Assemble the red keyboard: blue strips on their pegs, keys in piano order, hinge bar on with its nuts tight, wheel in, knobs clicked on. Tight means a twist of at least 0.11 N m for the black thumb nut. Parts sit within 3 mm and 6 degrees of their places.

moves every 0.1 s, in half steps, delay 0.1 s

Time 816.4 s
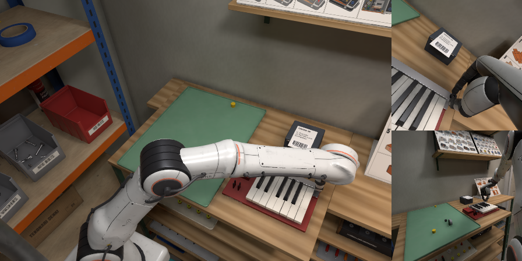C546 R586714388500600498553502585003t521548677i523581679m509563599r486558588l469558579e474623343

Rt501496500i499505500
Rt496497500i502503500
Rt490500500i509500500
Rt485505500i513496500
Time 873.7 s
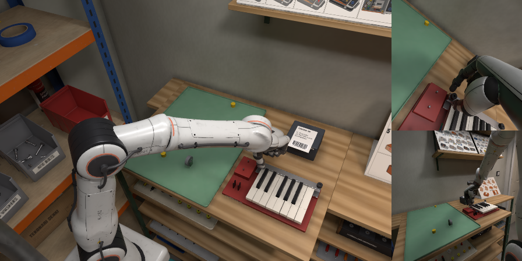C546 R541713416499600496554503584000t504553676i538579678m509563599r486558588l469557580e442607346

Rt509510499i494489497
Rt511506500i495493498
Rt510505499
Rt510505499i497495498
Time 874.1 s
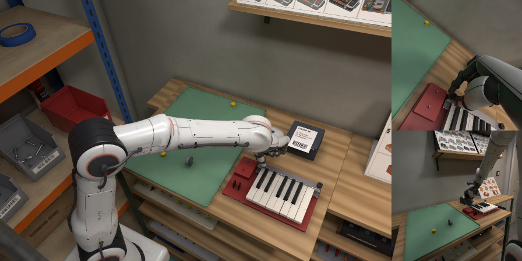C546 R542713416499600496554503584000t507556677i534576678m509563599r486558588l469557580e442607346

Rt511505498i496495497
Rt512506498i495495497
Rt512507498i494494497
Rt512508498i494493497
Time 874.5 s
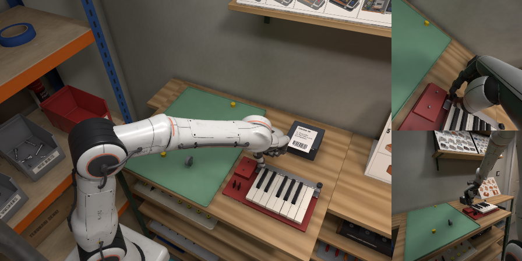C546 R541714416499600496554503584000t511552676i529580678m509563599r486558588l469557580e442607346

Rt512509497i495492497
Rt511510496
Rt506500499i498501499
Rt503498500i499503500
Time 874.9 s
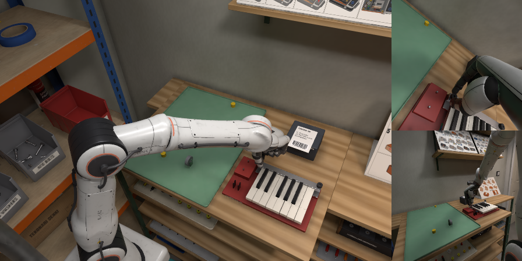C546 R542714416499600496554503584002t519549676i523582678m509563599r486558588l469557580e442607346

Rt502496500i499505500
Rt499497500i501504500
Rt493499500i507501500
Rt486504500i512496500
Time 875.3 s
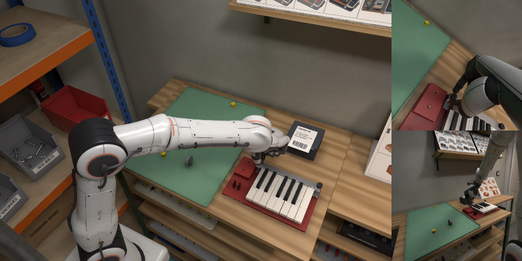C546 R541714416499600496554503584008t520546677i523586678m509563599r486558588l469557580e442607346

Rt485508500i513492500
Rt491509499i509492499
Rt500510499i502492498
Rt507510499i496490498
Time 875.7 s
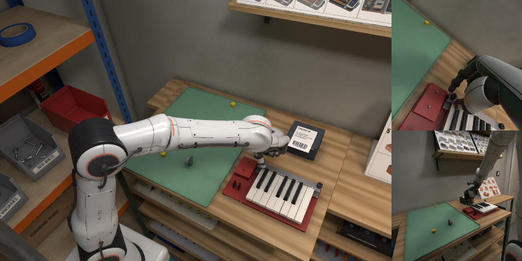C546 R541713416499600496554503584000t505555676i538578677m509563599r486558588l469557580e442607346

Rt510510499i494490497
Rt510506500i495494499
Ri496495498
Rt510505499i496495498
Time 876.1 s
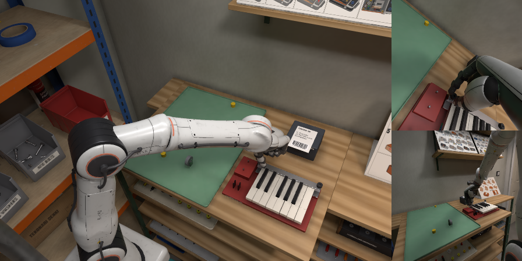C546 R541713416499600496554503584000t507556677i533576678m509563599r486558588l469557580e442607346

Rt512506498i496495497
Rt513506498i495495497
Rt513507497i495494496
R498500498t513508497i495493497
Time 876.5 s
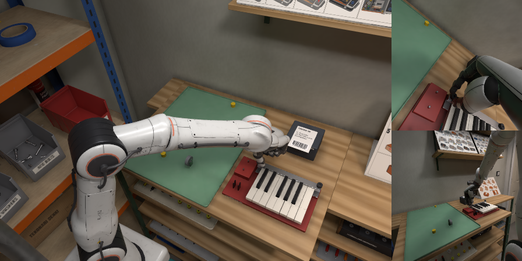C546 R541713416499600496554503584000t511552677i529580678m509563599r486558588l469557580e442607346

Rt512510497i496491497
hold
Rt503499500i498502500
Rt501496499i499504499
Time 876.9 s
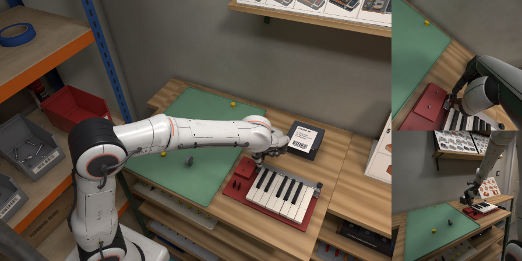C546 R541713416500600496554503584002t520549677i522583678m509563599r486558588l469557580e442607346

Rt500495499i500504499
Rt495497500i504502500
Rt489502500i510499500
Rt486507500i514494500
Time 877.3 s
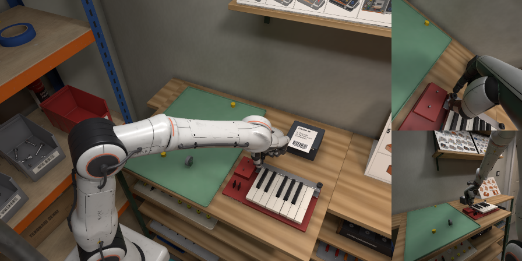C546 R541714415499600496554503584008t517545676i525586678m509563599r486558588l469557580e442607346

Rt488509500i512492500
Rt496509500i505491500
Rt504510499i497490498
Rt510511499i494489497
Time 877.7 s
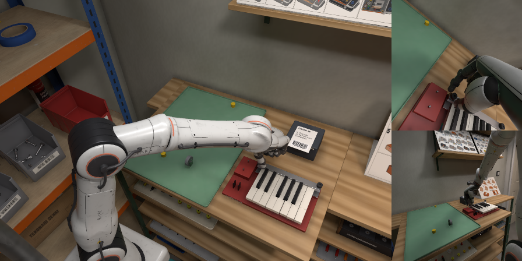C546 R541714416499600496554503584000t504555676i538577678m509563599r486558588l469557580e442607346

Rt511506500i495494498
Ri496495498
Rt510505499i496495498
Rt511506498i496495497
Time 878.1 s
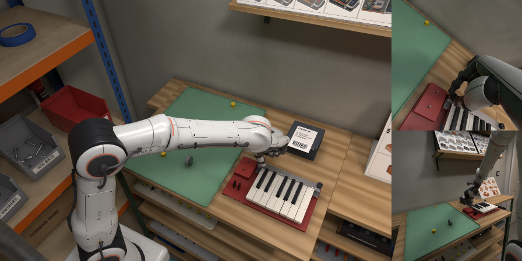C546 R541714416499600496554503584000t508555677i533577678m509563599r486558588l469557580e442607346

Rt512506498i495494497
Rt512507497i494494496
Rt512509497i495493497
Rt511511496i496491496
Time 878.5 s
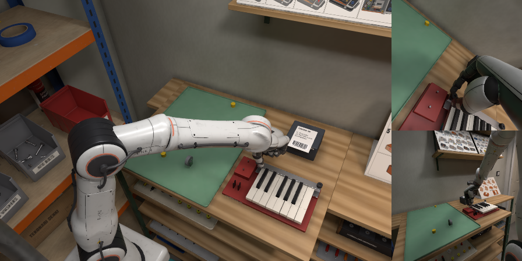C546 R541714416499600496554503584000t514550677i527581678m509563599r486558588l469557580e442607346

Ri498490497
Rt503500500i498501500
Rt501497500i499503500
Rt500495500i499505500
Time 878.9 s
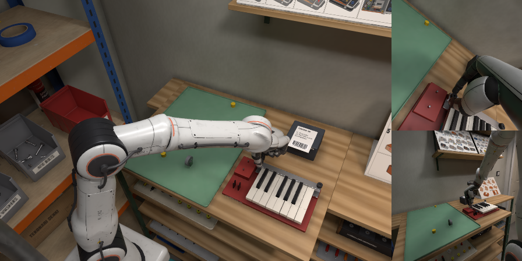C546 R541714415500600496554503584003t520549677i523583678m509563599r486558588l469557580e442607346

Rt497497499i502503499
Rt491500500i508500500
Rt486505500i513495500
Rt486509500i513492500
